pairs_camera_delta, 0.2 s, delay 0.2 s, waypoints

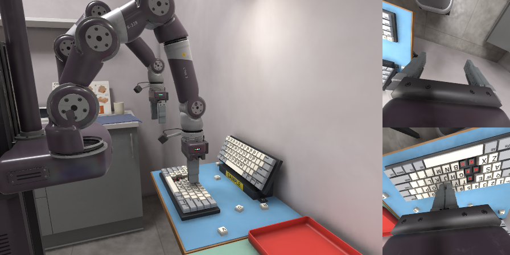R 6 156 745, 1 98 22, -28 -21 94, 6. L -145 -39 1050, 1 98 22, -44 -19 88, 94. Base. Camera 369, -2 -97 -22

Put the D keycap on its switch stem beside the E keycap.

R: position x=+64 y=+7 z=-51 rotation rx=+0.6 ry=+31.5 rz=+7.3 grip=+18 | L: position x=-1 y=+0 z=-1 rotation rx=+0.1 ry=+0.0 rz=-0.1 | base forward=+0 left=+0 turn_left=+0.0
